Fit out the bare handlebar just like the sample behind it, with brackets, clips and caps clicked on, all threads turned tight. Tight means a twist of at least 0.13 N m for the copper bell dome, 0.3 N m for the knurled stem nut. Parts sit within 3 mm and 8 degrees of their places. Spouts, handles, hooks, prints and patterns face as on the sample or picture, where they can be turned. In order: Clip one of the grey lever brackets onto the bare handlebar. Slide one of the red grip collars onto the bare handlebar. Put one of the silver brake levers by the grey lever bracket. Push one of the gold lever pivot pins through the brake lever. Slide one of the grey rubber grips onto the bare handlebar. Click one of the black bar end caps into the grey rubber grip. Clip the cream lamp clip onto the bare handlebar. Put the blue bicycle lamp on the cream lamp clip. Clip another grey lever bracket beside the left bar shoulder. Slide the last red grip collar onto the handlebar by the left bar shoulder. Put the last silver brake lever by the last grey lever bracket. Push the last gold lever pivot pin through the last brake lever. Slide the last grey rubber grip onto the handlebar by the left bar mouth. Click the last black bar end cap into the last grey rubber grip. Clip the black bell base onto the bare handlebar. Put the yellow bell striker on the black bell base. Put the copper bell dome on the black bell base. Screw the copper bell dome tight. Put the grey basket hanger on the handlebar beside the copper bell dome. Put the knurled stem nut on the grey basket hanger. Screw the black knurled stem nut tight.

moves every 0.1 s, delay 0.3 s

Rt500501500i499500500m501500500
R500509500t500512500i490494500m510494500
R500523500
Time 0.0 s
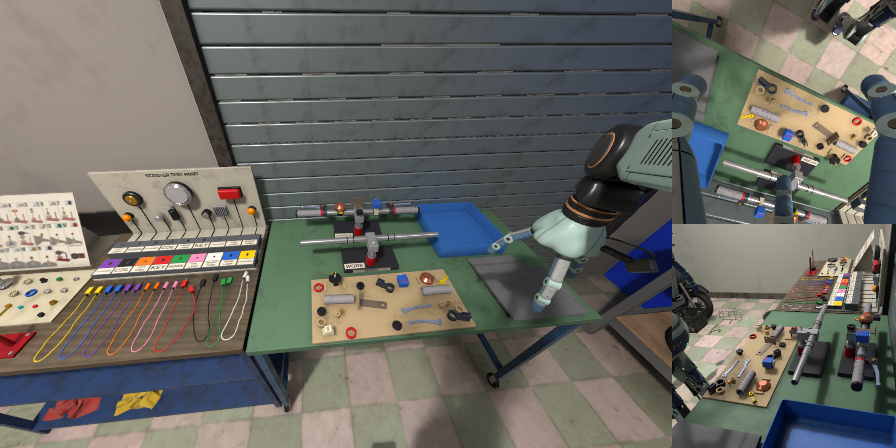C539 R599594328500600501400500497142t500418647i571541647m429541647e554513255

R500523500t500511499i491495499m509495499
R500512500t500507499i491495499m509495499
Rt500506500i490495500m510495500
Rt500505500i490494500m510494500
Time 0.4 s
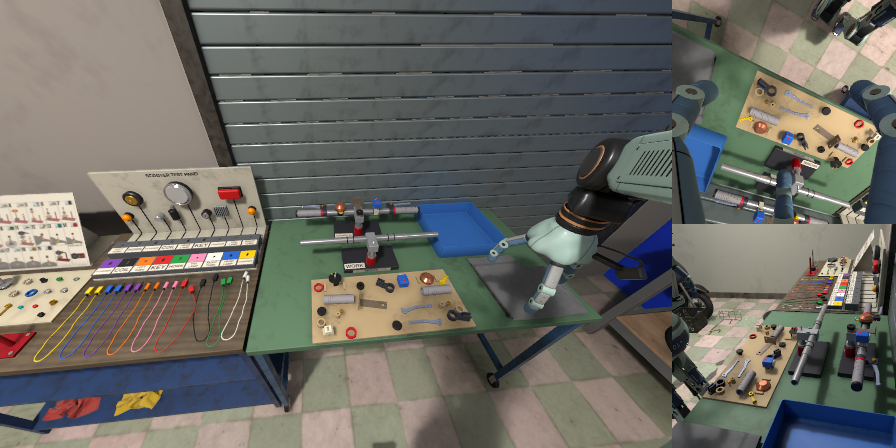C539 R599600328500600500400500497126t500429647i561535647m439535647e555513256

Rt500506500i489494500m511494500
Rt500507500i490494500m510494500
Rt500508500i490494500m510494500 B502498500
Rt500508500i490494500m510494500 B506493500
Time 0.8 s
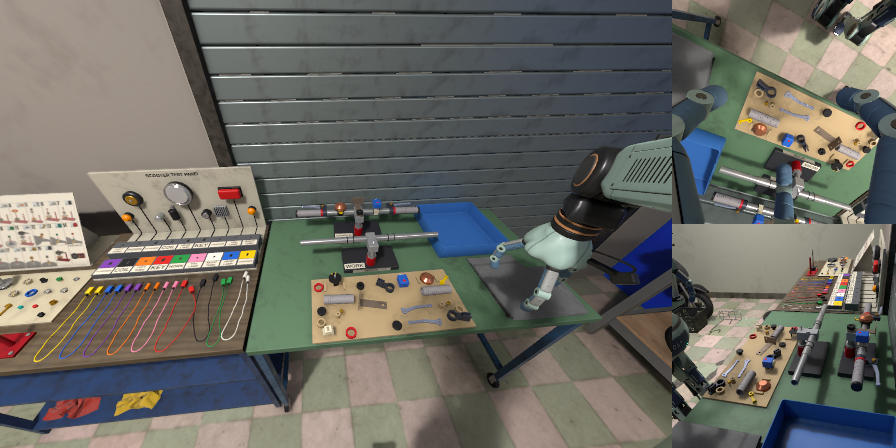C539 R599602328500600501400500497107t500436647i552530647m448530647e555513257

Rt500509500i490494500m510494500 B510488500
Rt500509500i490494500m510494500 B515482500
Rt500510500i490494500m510494500 B519477500
Rt500512500i490494500m510494500 B523473500
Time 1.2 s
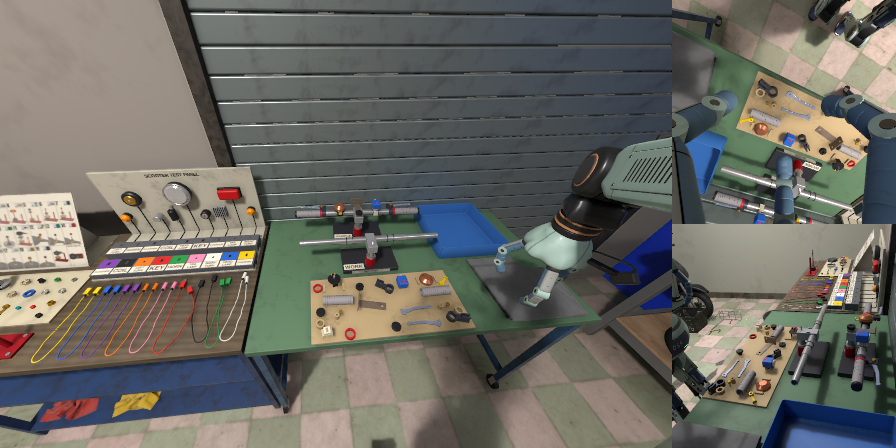C539 R600601328500600501400501497082t500445647i540523647m460523647e556513257

Rt500512500i496497500m504497500 B526470500
Rt500512500i496498500m504498500 B528467500
Rt500503500 B530465500
Rt500506498i488493496m512493496 B530465500
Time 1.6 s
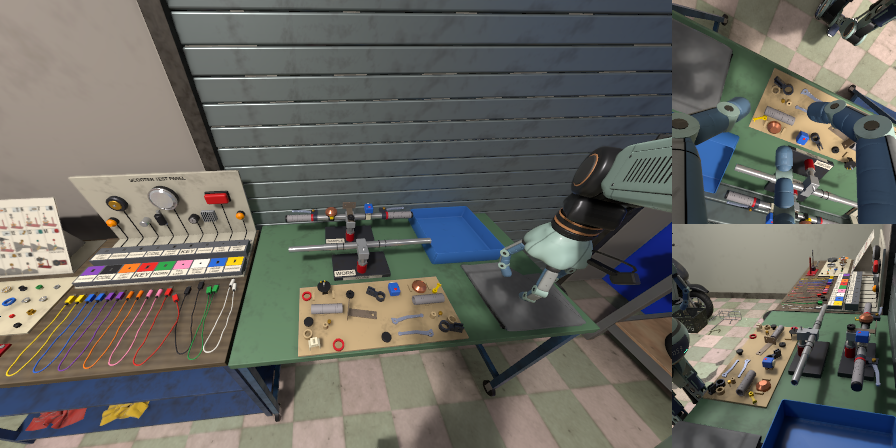C539 R599602328500600501400500497053t500459647i527516647m473516647e554513255

Rt500503500i499499500m501499500 B531464500
Rt500510498i491495496m509495496 B530465500
Rt500500501i505503502m495503502 B528467500
Rt500501501 B526469500
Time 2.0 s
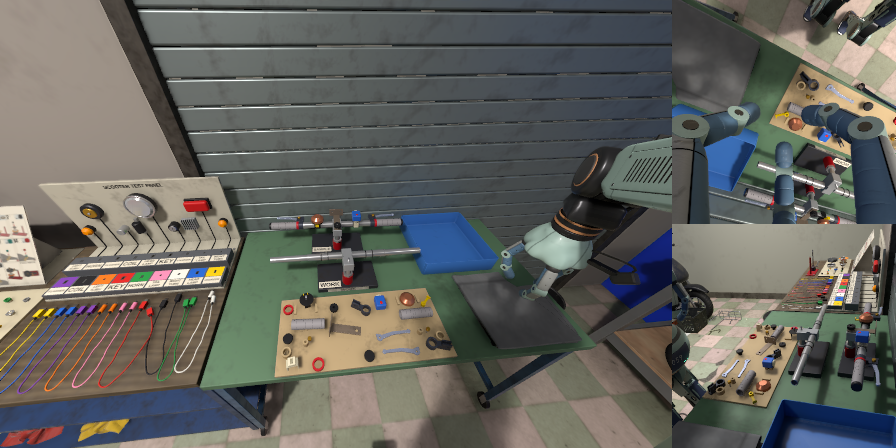C539 R599602328500600501400500497042t500467646i523514646m477514646e555513257

B524472500
B521476501
B517480501
B512485500
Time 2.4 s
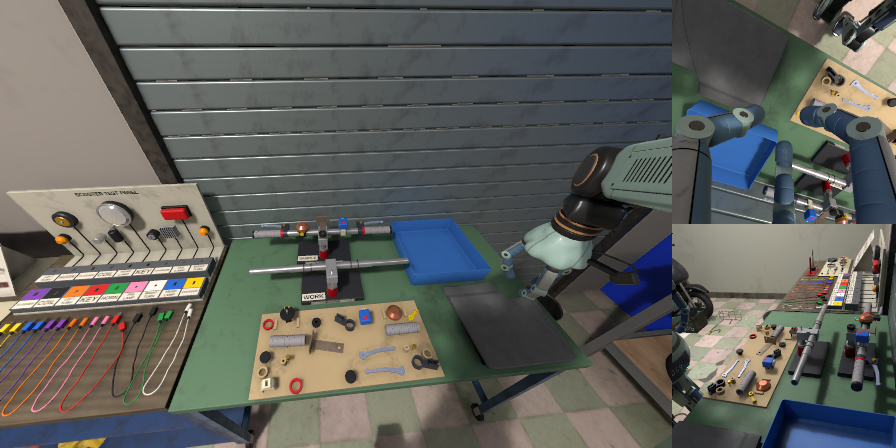C539 R599602328500600501400500497038t500471646i523513646m477513646e554513255

B508490499
hold
hold
hold
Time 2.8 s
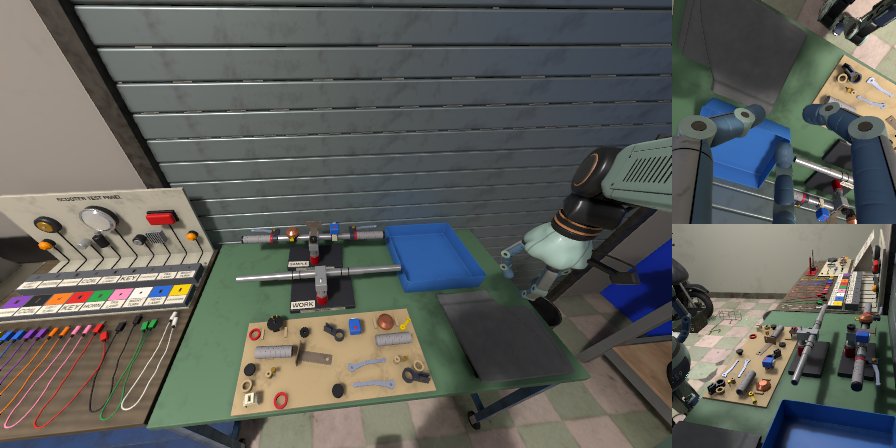C539 R599602328500600500400500497040t500472647i524514647m476514647e554513256

hold
hold
R484506502500508500500
R465513502501516500500
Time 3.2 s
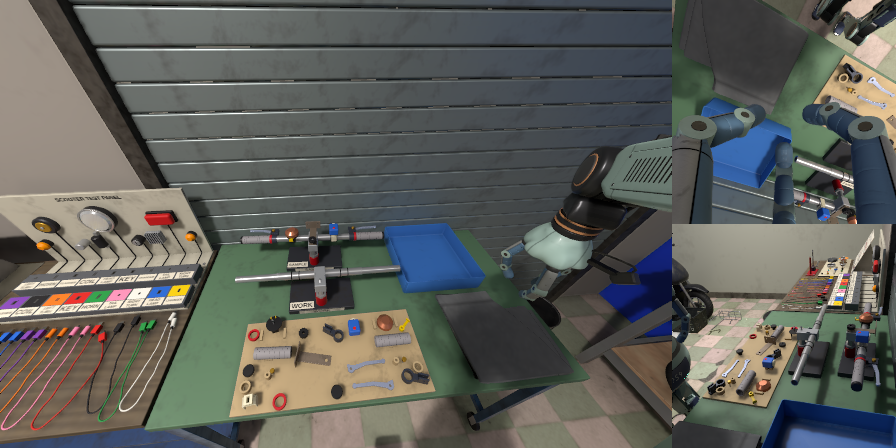C539 R600601328500600501400500497040t500472647i524514647m476514647e556513257

R454516503502524499500
R450518503502530500500
R453517503502533501500
R456516503502534501500
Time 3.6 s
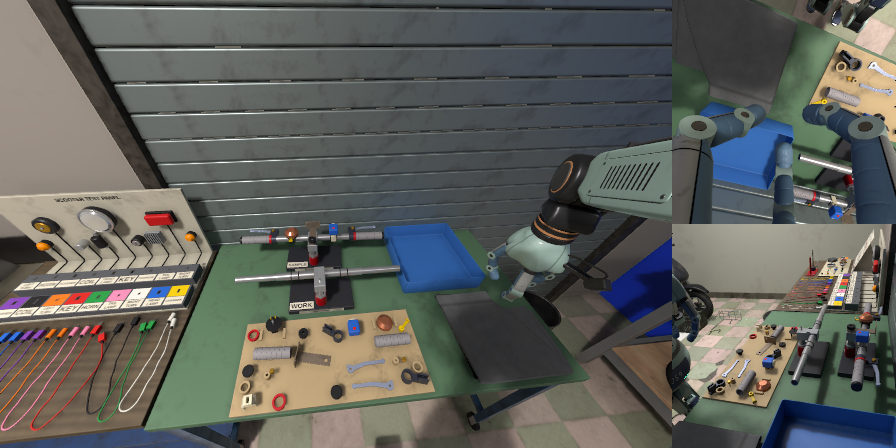C539 R590605328501600501401501513040t500472647i524514647m476514647e554513255

R459514503503533501500
R459514503503534501500
R461514503503534501500
R463514503503533502500
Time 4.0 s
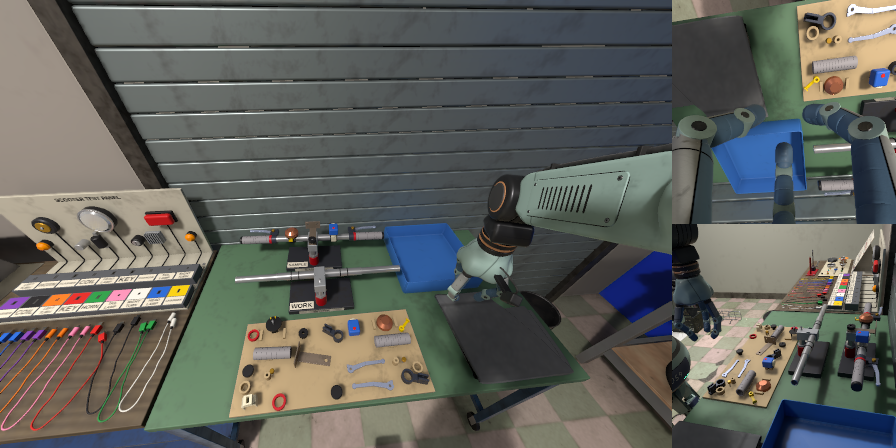C539 R570613330502600504418500558040t500472647i524514647m476514647e551512251

R464514503503533502500
R463513502503534502500
R464513502504534503500
R464513503504533503500
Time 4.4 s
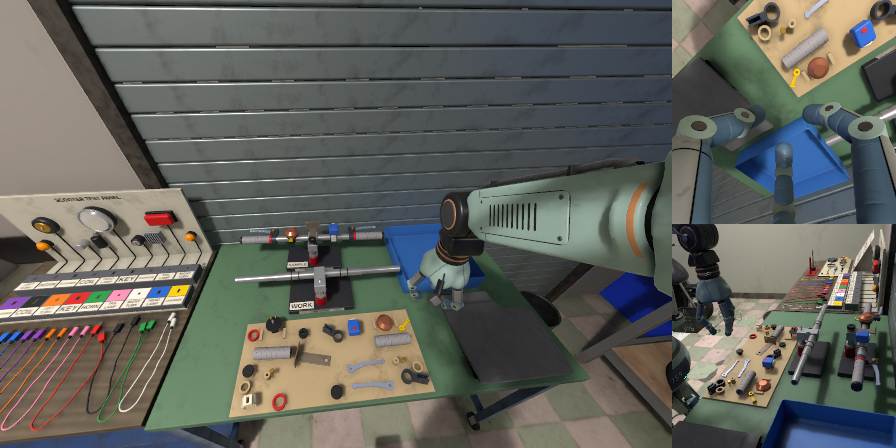C539 R553619331504600507457495590040t500472647i524514647m476514647e550512251

R462514503503533503500
R461514503503533503500
R459515503504534503500
R457516503504534504500
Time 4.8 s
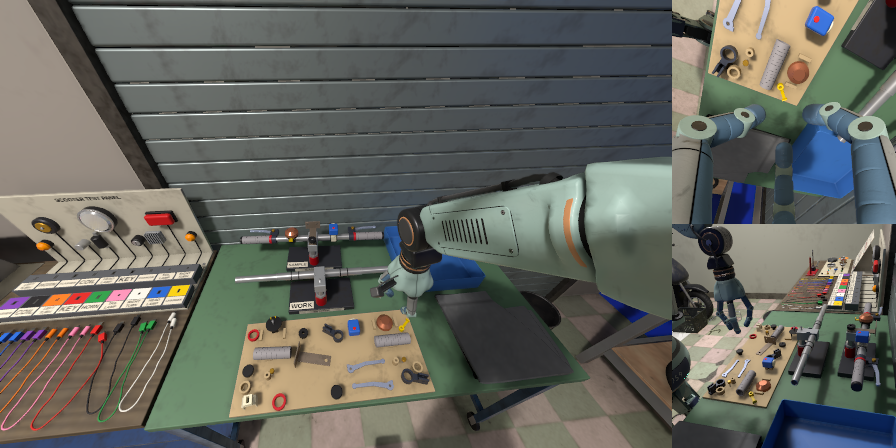C539 R539624332505599510499490600040t500472647i524514647m476514647e549513255

R452517503504533504500
R451517504504531504500
R457516504503524503500
R466513503502517503500
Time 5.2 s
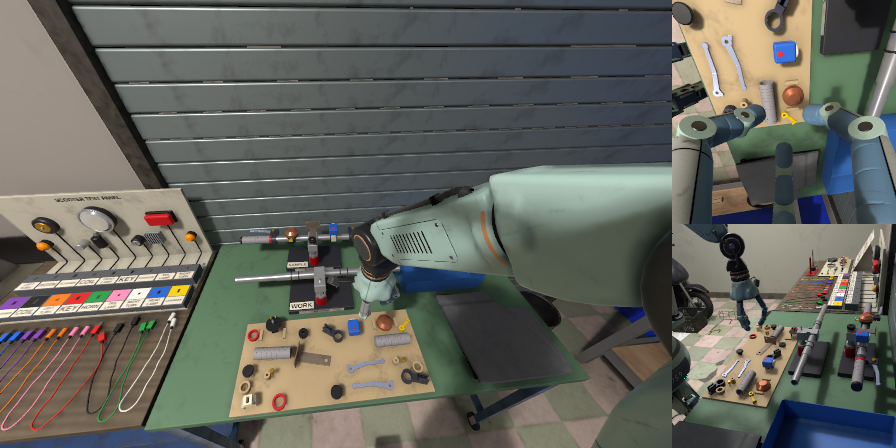C539 R518631334506599512553486584040t500472647i525514647m476514647e544515263

R481507501502509502500
R494502500
hold
hold
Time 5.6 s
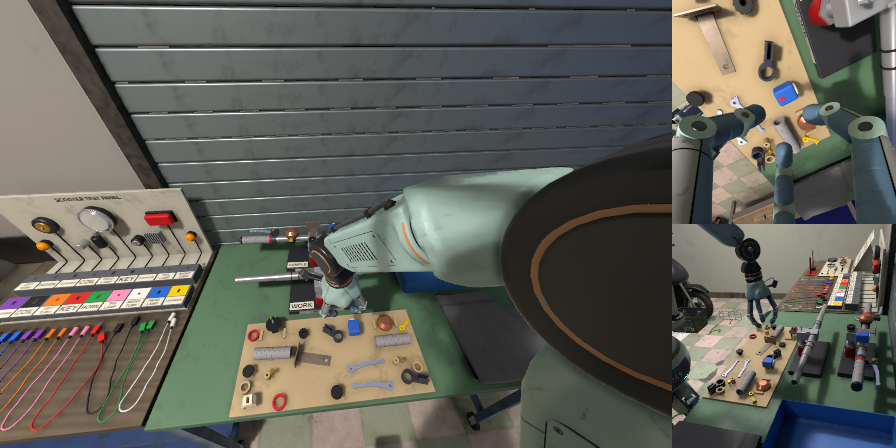C539 R501637335507599514577486562040t500472647i525514647m476514647e536519271

R500513500500501500500
R499528499
R499539499500502500500
R499544499500502500500
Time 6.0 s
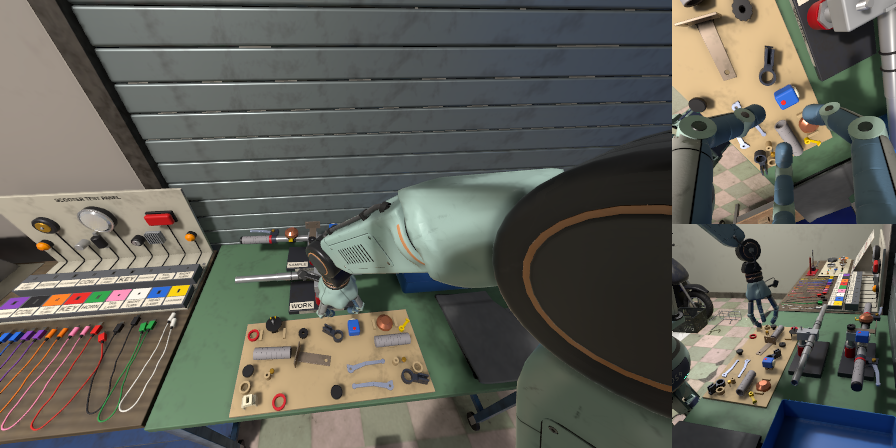C539 R500638335506599515578486561040t500472647i525514647m476514647e535519272

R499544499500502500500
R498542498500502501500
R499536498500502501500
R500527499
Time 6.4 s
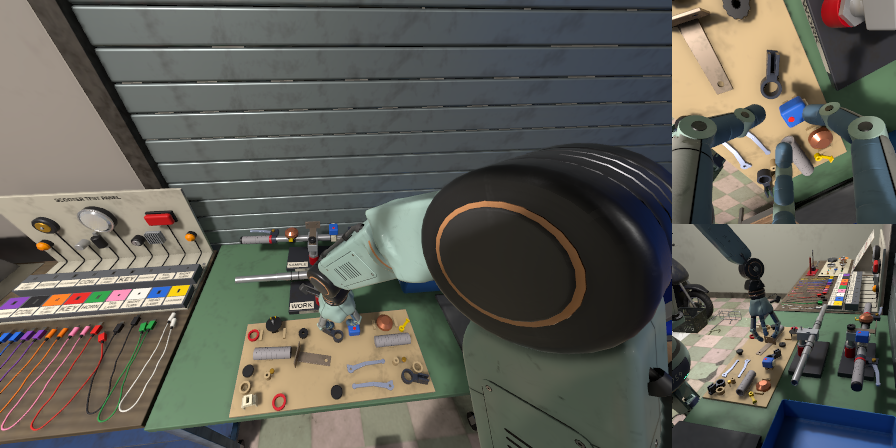C539 R500656335507599514579486559040t500472647i525514647m476514647e529525280

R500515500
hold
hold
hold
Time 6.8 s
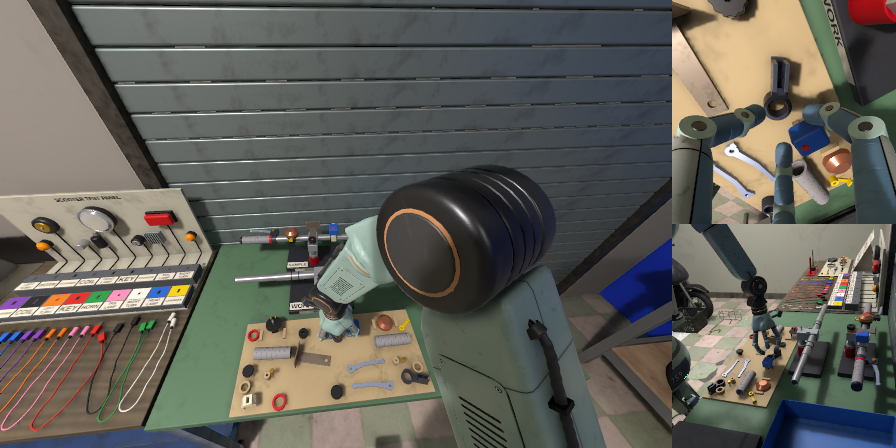C539 R500670334507599514581486557040t500472647i525514647m476514647e523533289

R492500502
R484500503
R482501503500501500500
R484500503
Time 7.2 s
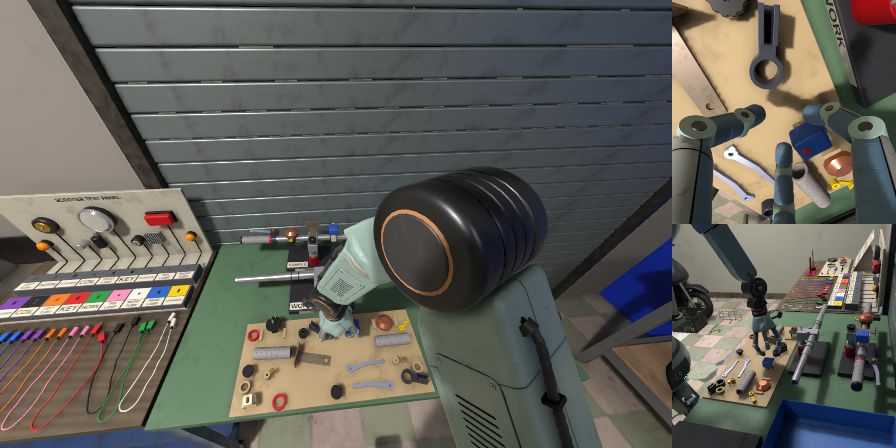C539 R500670334507599514581486557040t500472647i525514647m476514647e523534290

R490500502
hold
hold
hold
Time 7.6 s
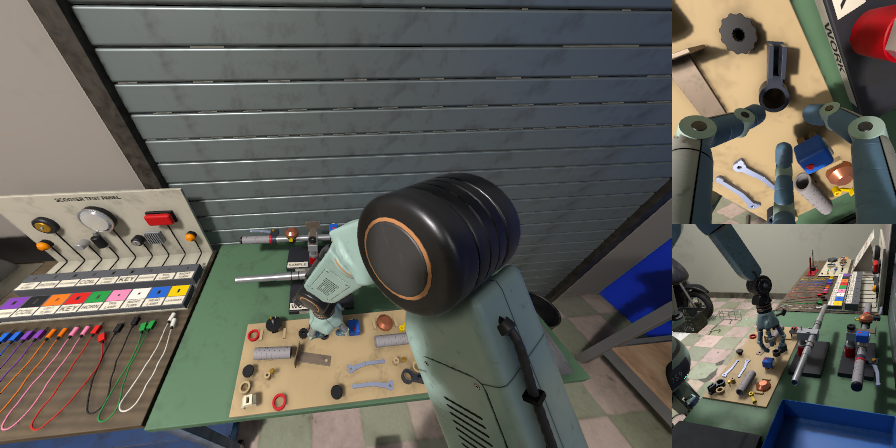C539 R492670336507599514581486557040t500472647i525514647m476514647e519535291

R494509501
R488517502
R490519501
R496517500
R499510500
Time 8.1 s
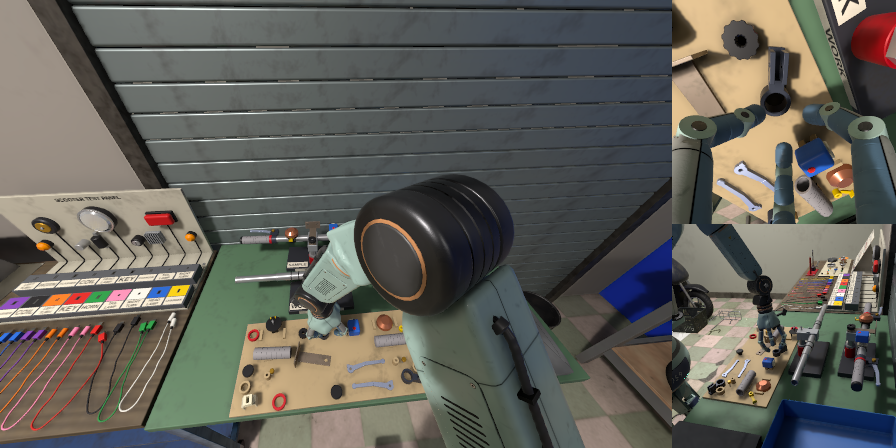C539 R491672336507599514581486557040t500472647i525514647m476514647e517537292

R500503500
hold
hold
Rt500505500i495497500m505497500
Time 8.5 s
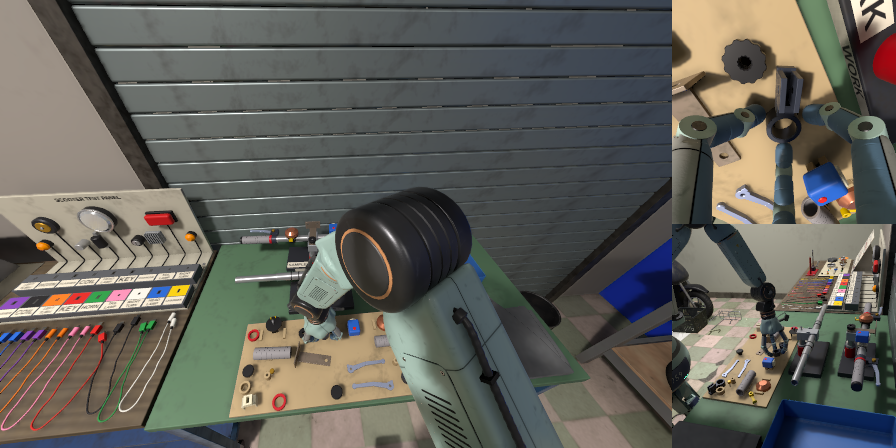C539 R488679336507599514581486557040t500472647i525514647m476514647e514542295

hold
Rt500505500i495497500m505497500
Rt500505500i495497500m505497500
Rt500502499i498499499m502499499
Rt500506497i492495496m508495496
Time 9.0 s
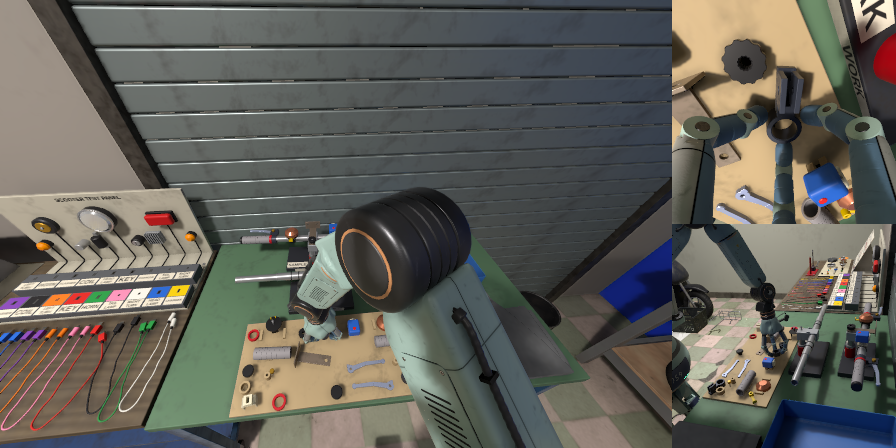C539 R488679336507599514581486557033t500475647i522512647m478512647e514542295

Rt500510495i486492492m514492492
Rt500513494i483490491m517490491
Rm516491492
R500496500m516492492
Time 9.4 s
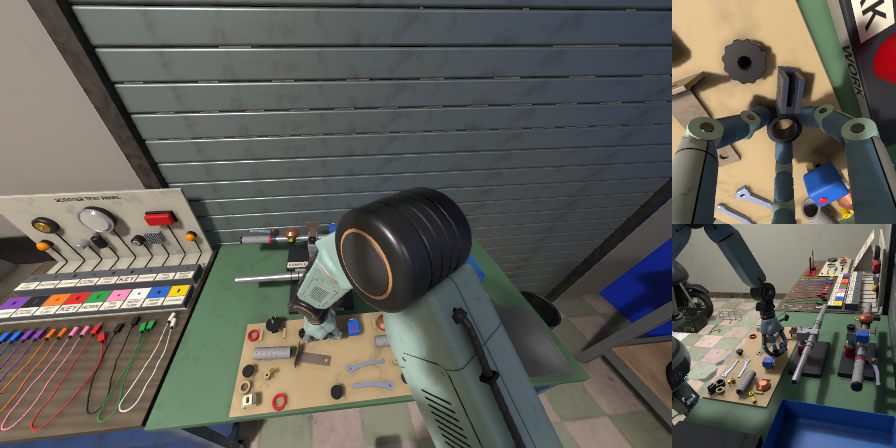C539 R488679336507599514581486557030t500477647i520512647m480511647e514542295

R500492500
R500487500i485491492
R500484500
R500489500
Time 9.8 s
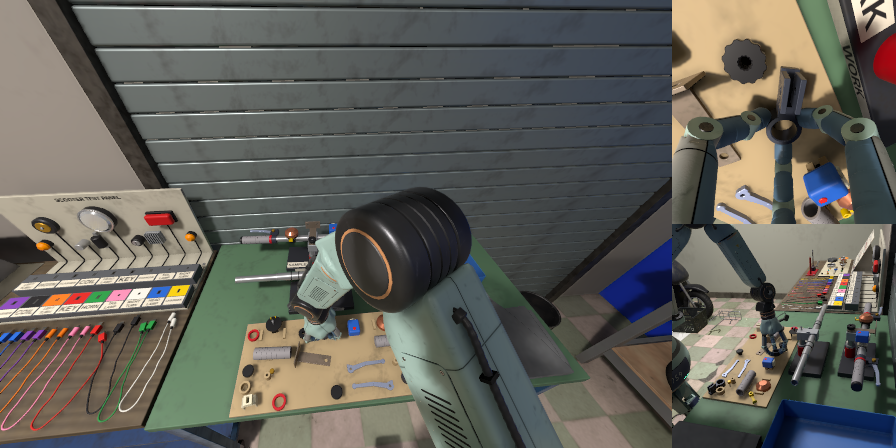C539 R488678336507599514581486557027t500478646i518511646m481510646e514541295

R500496500500500499500
hold
hold
R506485503500502503500
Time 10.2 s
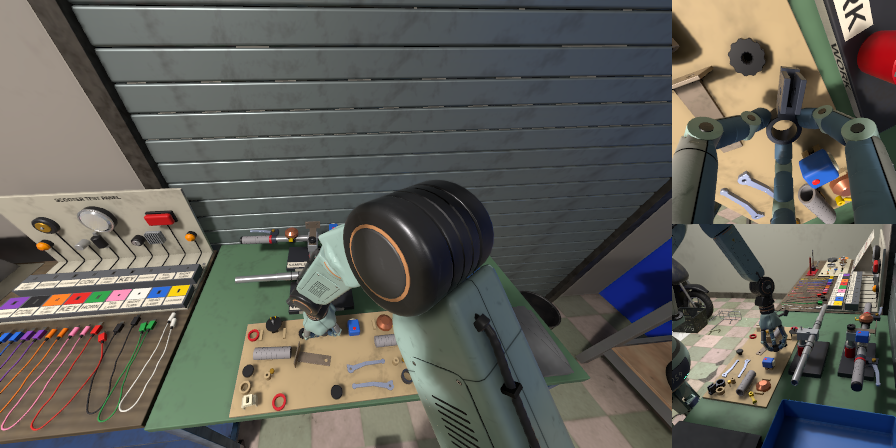C539 R488673336507599514581486557027t500478646i519511646m481510646e516538292

R514472508500504506500
R529471515498506513500
R540478521497509519500
R543482524496511521500
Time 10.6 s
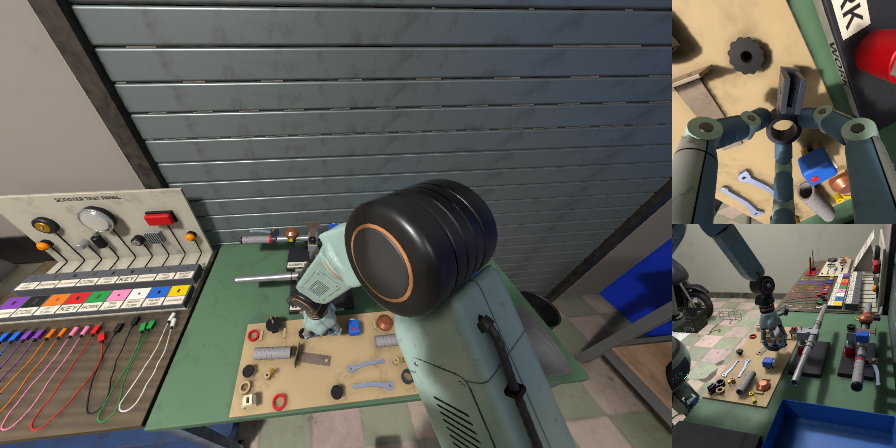C539 R489670337506599514582487556027t500478646i519511646m481510646e518536291

R539485522495511521500
R536487521495511522500
R535488521494512523500
R534488521492511523500
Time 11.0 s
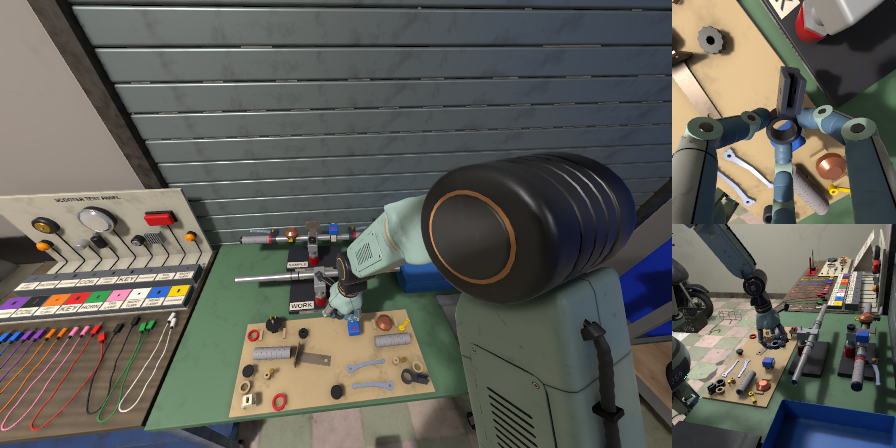C539 R503660344484598511589510545027t500478646i518511646m481510646e534529289

R533488521491510523500i486490493
R532489520490510522500
R533489519489510522500
R533489519488508522500
